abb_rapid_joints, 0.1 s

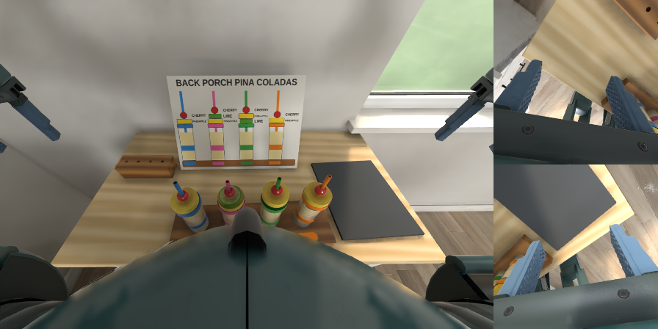R joints 115 84 -87 112 -76 115 -123, 337 -413 270, 0 0 -100, -43 -90 0, 72. L joints 134 83 -107 112 -75 113 -124, 338 412 269, -1 0 -100, 42 -91 -1, 72. Torso joints 428. Base. Head 0 50. Camera 106 0 471, 64 0 -77, 0 -100 0
T_ROB_R: MoveAbsJ [115.2,84.0,-86.6,112.0,-76.1,115.3,-123.4], vmax, fine, tool0;
T_ROB_R: g_MoveTo 72.4;
T_ROB_L: MoveAbsJ [133.6,83.5,-106.7,111.8,-74.9,113.3,-124.2], vmax, fine, tool0;
T_ROB_L: g_MoveTo 72.0;
Set_torso [427.6];
Set_base [0.0,0.0,0.0];
Set_head [0.1,49.9];

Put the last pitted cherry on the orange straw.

Stop;
